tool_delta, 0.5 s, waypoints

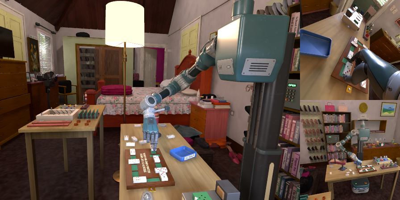R 28 368 813, 1 100 -1, 15 -2 -99, 29, tips 14 16 124, 15 75 126, 7 44 67, -10 42 59, -22 40 54. Base. Camera 1217, 1 17 99, 100 -3 0

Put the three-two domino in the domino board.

R502498512500500501485t500505499i500495499m500500500r500500500l500500500 B500499500
